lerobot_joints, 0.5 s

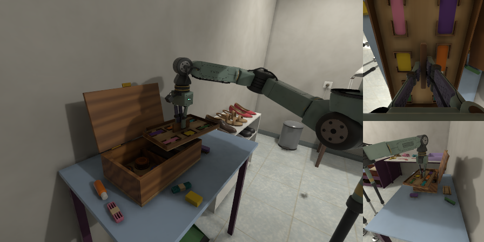R joints 36 103 -82 89 -77 99 -28, 758 96 170, -1 -1 -100, 99 -12 -1, 12. Torso joints 615. Base. Camera 316 649 456, 58 -73 -36, -77 -63 3
{"j1.pos": 35.5, "j2.pos": 103.0, "j3.pos": -82.1, "j4.pos": 89.4, "j5.pos": -77.0, "j6.pos": 98.7, "j7.pos": -27.8, "grip.pos": 10, "t1.pos": 615.3, "forward.pos": 0.0, "left.pos": 0.0, "turn_left.pos": 0.0}

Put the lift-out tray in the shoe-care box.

{"j1.pos": 20.1, "j2.pos": 102.7, "j3.pos": -84.7, "j4.pos": 78.8, "j5.pos": -78.5, "j6.pos": 97.6, "j7.pos": -30.7, "grip.pos": 0, "t1.pos": 615.4, "forward.pos": 0.1, "left.pos": 0.0, "turn_left.pos": 0.0}
